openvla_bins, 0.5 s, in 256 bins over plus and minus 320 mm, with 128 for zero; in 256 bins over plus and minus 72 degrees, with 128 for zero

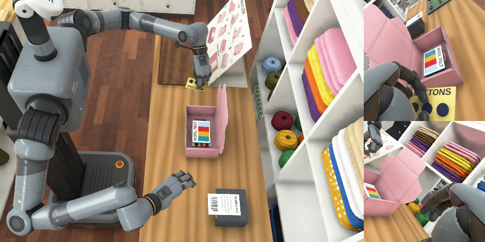R -13 221 1060, 34 21 92, 68 -73 -9, 59, tips 17 9 124, 27 85 125, 6 85 124, -16 85 121. L 71 -168 1383, -5 55 83, -33 -80 51, 4, tips 16 -32 108, 25 -60 110, 6 -45 64, -13 -42 57. Base. Camera 1991, 5 -55 -83

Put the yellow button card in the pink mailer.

128 128 128 128 128 128 159 128 128 128 128 128 128 128 128 128 128 128 128 133 177 97 128 132 134 1 128 128 128 128 128 128 128 128 128 128 128 128 128 128 128
